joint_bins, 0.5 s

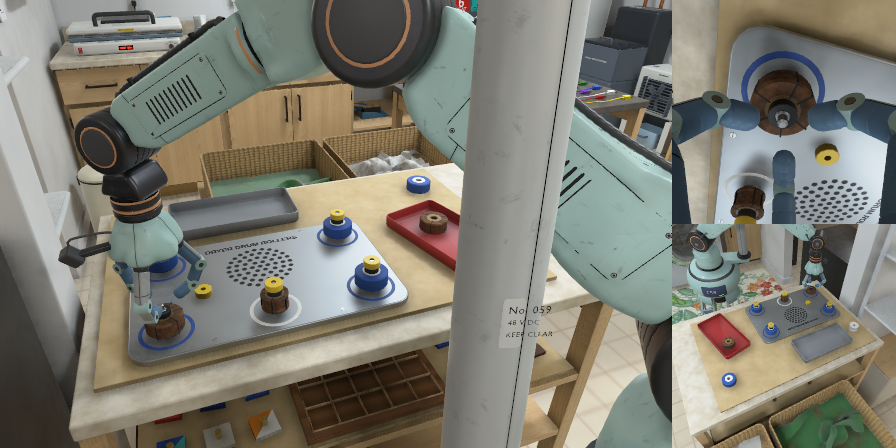R joints -64 44 72 -10 60 67, 253 551 73, 0 -1 -100, 100 4 0, 39, tips 0 -27 133, 23 14 133, -24 14 133. Torso joints 225. Base. Camera -303 317 524, 86 -3 -50, -4 -100 0

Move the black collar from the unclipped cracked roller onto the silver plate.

130 133 131 129 118 127 35 128 134 128 120 123 128 136 123 128 128 128 128 128
